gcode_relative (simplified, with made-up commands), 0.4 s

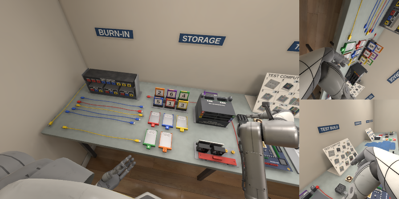R 640 -319 311, 70 19 -69, 41 -89 18, 73, tips 9 -10 133, 17 111 135, 6 47 84, -11 43 72. L 246 192 184, 78 -46 43, -50 -3 87, 104, tips 9 10 133, 25 -112 135, 6 -113 135, -11 -113 131. Base. Head 22 47. Camera 126 30 766, 64 26 -73, 38 -93 0

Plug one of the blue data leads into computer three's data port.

T1 G91 G1 X-0.8 Y-2.5 Z-0.2 A0.0 B0.0 C0.0 S72.9
T2 G91 G1 X-0.7 Y-1.9 Z0.5 A0.2 B0.0 C0.0 S103.7
M100 (base) 4.7 9.3 1.6
